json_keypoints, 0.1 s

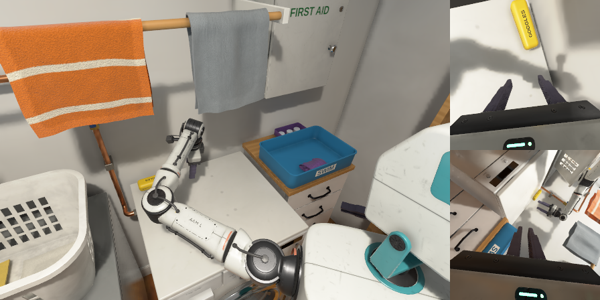R 389 2 152, 30 93 -21, -36 31 88, 16. L 461 617 110, 20 22 -95, 82 49 29, 72. Base. Camera -250 248 808, 76 23 -60, 29 -96 1
{"right": {"points": [353.3, -109.5, 176.9, 395.6, -3.4, 135.8, 382.6, 8.0, 167.8]}, "left": {"points": [437.2, 591.0, 224.7, 499.1, 639.8, 123.3, 423.9, 594.6, 97.0]}, "base": [0.0, 0.0, 0.000]}

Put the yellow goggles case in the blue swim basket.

{"right": {"points": [353.3, -109.4, 177.1, 395.5, -3.4, 135.8, 382.5, 8.0, 167.8]}, "left": {"points": [423.5, 651.2, 222.7, 475.7, 706.9, 119.4, 409.5, 648.5, 95.1]}}
